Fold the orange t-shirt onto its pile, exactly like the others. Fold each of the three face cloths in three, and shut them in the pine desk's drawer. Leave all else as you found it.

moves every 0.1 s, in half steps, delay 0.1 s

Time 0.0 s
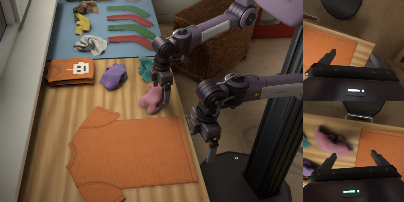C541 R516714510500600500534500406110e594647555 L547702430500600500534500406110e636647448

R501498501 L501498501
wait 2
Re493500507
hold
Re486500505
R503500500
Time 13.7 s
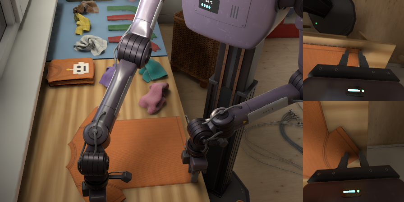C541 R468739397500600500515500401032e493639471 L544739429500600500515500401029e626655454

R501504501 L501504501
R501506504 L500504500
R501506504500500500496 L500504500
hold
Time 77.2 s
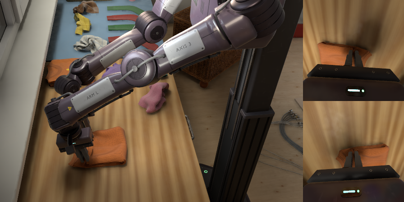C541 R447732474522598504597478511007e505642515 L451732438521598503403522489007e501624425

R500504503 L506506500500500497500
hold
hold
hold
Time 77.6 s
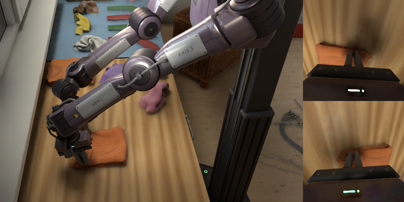C541 R446735474523597504597476511007e501638513 L450735438524597503404524489007e502624426

hold
L506496500
R506496503 L509494497
L509492497
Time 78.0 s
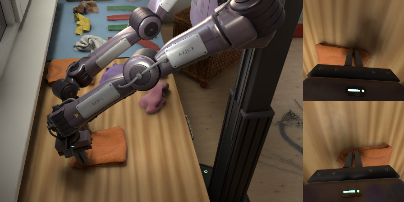C541 R446735474523597504597477511007e501638513 L450735438524597503404524489007e502624426

hold
hold
hold
hold
R503496503500500503511 L501494499498500504511e504510493
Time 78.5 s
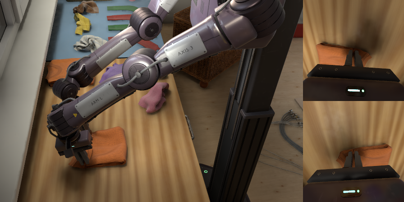C541 R446735474523597504597477511007e502639514 L450734438524597503404524489007e502624426

R503494503498500504520 L501492499500500508520e512518486
R501494501498500507500 L504492499498500510500e516522479
R499492501498500510529 L504492499498500510529e519522477
R499494501498500510500 L503492500500500508500e518522478
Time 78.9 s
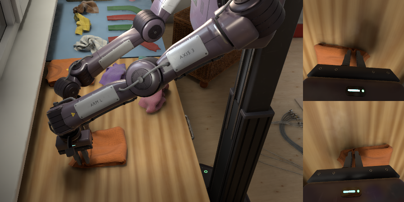C541 R446734474518598503598482511023e506643516 L450734437517599502402517488031e506629421

R499494501498500510500 L500492500500500508500
R494494500498500513500 L496492498498498513500
R489492500498500516500 L490490498497498517500
R489490500498500518500 L490490498497500517500
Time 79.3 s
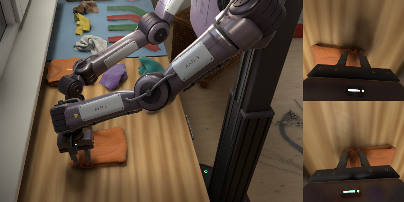C541 R444733474510599502599490511036e509645519 L448732437509600501401509488036e510634416

R490488498497500517497 L492488500498502516497
R499482501498500510500 L500480503500500511500
R507472502498500504493 L508472503500500506494
R511470503 L513470502500500500500
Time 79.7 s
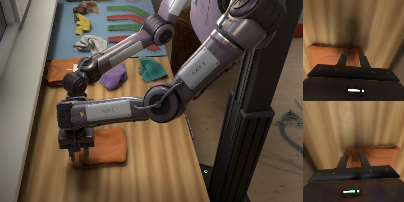C541 R443730474501600500599499512036e513649523 L447729437500600500401500488036e516638409

R511470503500500500495 L513470502500500500495
R511470503 L513470502
R513472502 L511472500
R507482502 L507482502
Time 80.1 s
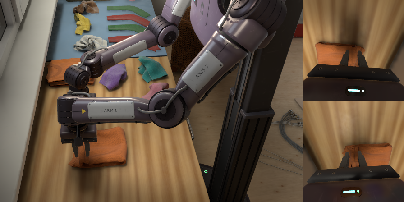C541 R445722474500600500599500512026e518651524 L450722437499600500401499488026e519639406

hold
hold
hold
hold
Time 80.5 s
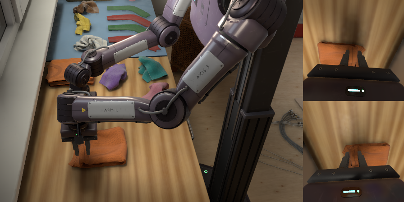C541 R445722474500600500599500512026e518651524 L450722437499600500401499488026e519639406

hold
L503498503
L500500503
L500500503
hold
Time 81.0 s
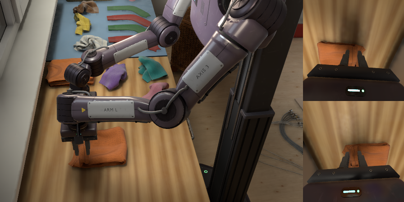C541 R445722474500600500599500512026e518651524 L449722438499600500401499488026e519639406

hold
R518504499500500503496 L518502505500500500496
R534508498500500506492 L534508510500500503492
R538512500500500506500 L536512510500500506500
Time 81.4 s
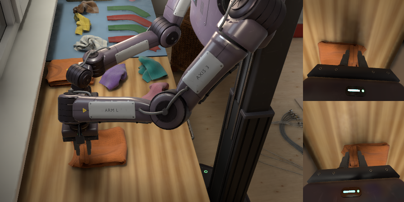C541 R447723474499600500599501512026e520652525 L451723438499600500401499488026e520640406

R534512501500500506488 L532512508500502506489
R525516501500500506500 L524514508498502504500
R518518499498500504500 L517518506498500504500
R511518500 L513518505
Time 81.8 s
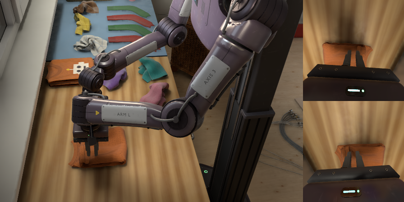C541 R454726474495600500599505512014e525654529 L458726440495600499401495489014e526643403

R510520502 L511520503
R510522502 L507520502
R507524502 L507522502
R504524502 L507524502
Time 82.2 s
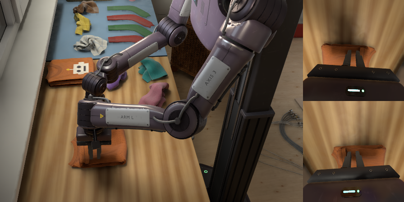C541 R456731474495600499599505512014e526655531 L459731440495600499401495489014e528644402

R503522500 L504524502
R503514500 L501516501
hold
hold
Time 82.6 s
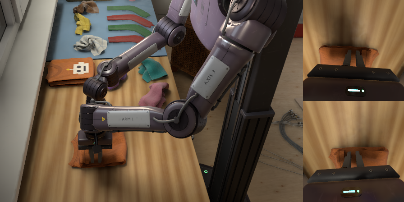C541 R456735474495600499599505512014e524654530 L460735441495600499401495488014e528645403

hold
L503498500
hold
R501502501
R501504501 L503500500
R501504501
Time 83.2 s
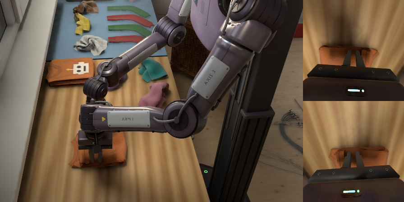C541 R456736474495600499599506512014e524654530 L460735441495600499401495488014e528645403

hold
L501500501
R501502501
L501500501
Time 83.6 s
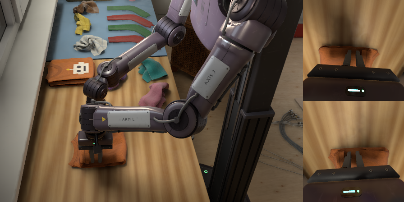C541 R456736474494600499599506512014e524654530 L460735441495600499401495489014e528645403

hold
R503500500 L500500500
R503502500 L500500500
L501500501
hold
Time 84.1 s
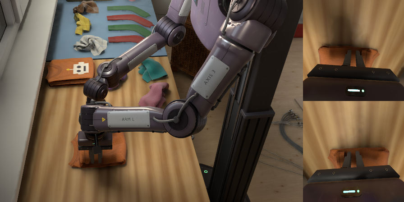C541 R456737474495600499599505512014e524654530 L460736441495600499401495489014e528644403

hold
R500500500500500500512 L503498500500500500512
R496500501 L497498500
R492502500499500501523 L492500500500500500523
R489502500 L489500500
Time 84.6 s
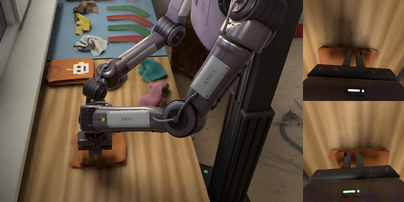C541 R455737474494600499599506512022e523654530 L459736441495600499401495488026e527644404

R489502500500500500527 L489500500500500500522
R489502500 L489498500
R490502501501500501512 L490500498499500501512
R489502500 L489500500
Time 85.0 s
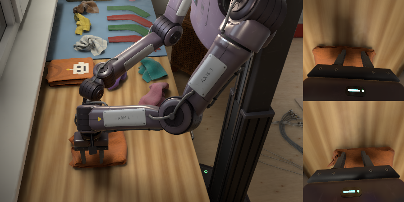C541 R452737473494600499599506512060e520653528 L456736440495600499401494488060e525643405

R490502501500500500511 L489500500500500500511
R487502501 L489500500
R490504501500500500512 L489500500500500500512
R487502501 L487500498
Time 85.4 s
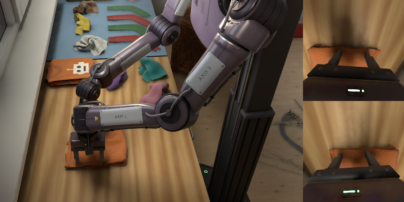C541 R449737473495600499599505512078e519652527 L453736440495600499401495489078e523642406

R490502501501500501512 L487500498500500500511
R489502500 L489500500
R490504501499500501511 L490500501501500501512
R487502501 L489500500
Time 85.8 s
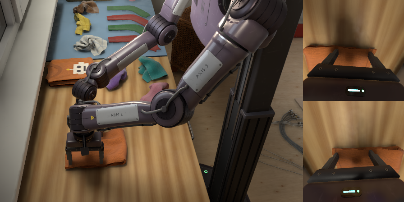C541 R446737472495600500599505512102e516650525 L450737440495600499401495489101e520641408

R490502501 L490500498499500501500
R491502503 L493500498499500501497
hold
L500500500499500501496
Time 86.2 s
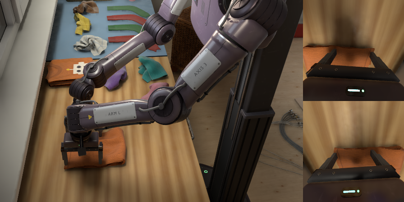C541 R444737472495600499599505512106e514649524 L448737439495600499401495489107e519640409

L500500500499500501509
hold
hold
hold
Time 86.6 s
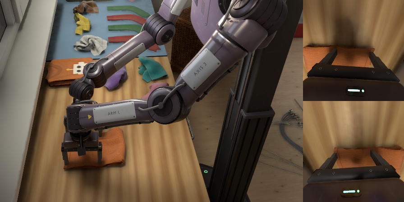C541 R444737472495600499599505512106e514649524 L448737439495600499401495489106e518640410

hold
hold
R503488503500500508500 L503486500498500507500
R503472503500502514500 L506470500498500513500
R506468503499502517500 L508468500498500516500
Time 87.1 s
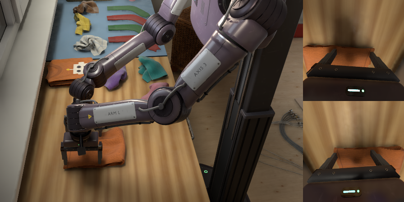C541 R444736472493600499599507512106e515650525 L448735439493600499401493489106e519640408

R511472503500500514500 L513472502500500514500
R523478504500500508500 L523480504500498508500
R531484501 L532484505
R542490501 L544488506
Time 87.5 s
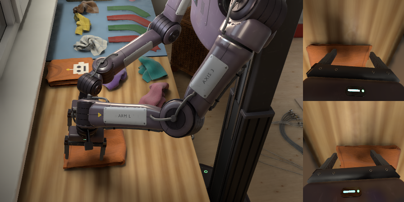C541 R447730473484599499598516511106e521653532 L451730440484599498402484488106e527643400

R549492503 L552490506
R548492502 L548492507
R538496503 L537496507
R521504502 L521504502
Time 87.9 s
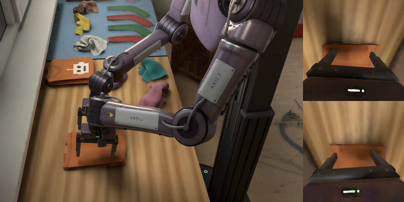C541 R456728473484599499598517511106e527655537 L460727441484599498402484488106e534645396

R507512502 L510512502
R501518501 L503518500
R503520503 L501520501
R504518502 L504518502
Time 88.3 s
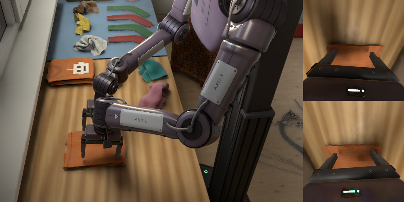C541 R459730473484599499598516511106e528655538 L463730441484599498402484488106e536645396

R507514502 L507514502
R507506502 L507506502
R508502503 L508500503
R511500503 L511500503
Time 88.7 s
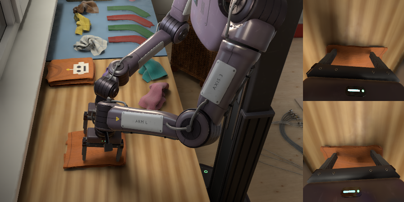C541 R460733473484599499598516511106e528655538 L464733441484599498402484488106e536646396

R513498502 L513500502
R513498502 L513498502
R516500502 L513498502
R516500502 L513500502
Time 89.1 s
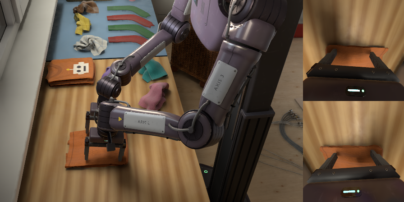C541 R462733473484599499598516511106e529656539 L466733442484599498402484488106e537646395

R513500502 L513500502
R511500503 L513498502
R511500503 L510498502
R513498502 L510498502
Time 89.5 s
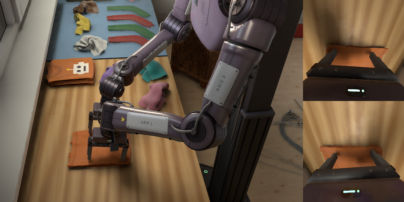C541 R465734474484599499598516511106e531656540 L469733442484599498402484488106e539646394

R510498502 L511500500
R507500502 L508500500
hold
hold
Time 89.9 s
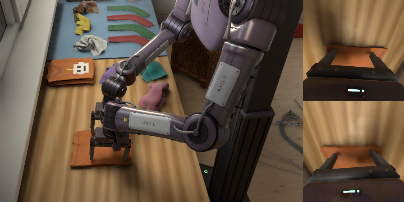C541 R466734474484599499598516511106e532656541 L470733442484599498402484488106e540646393

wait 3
R501500501
hold
R500500500
hold
hold
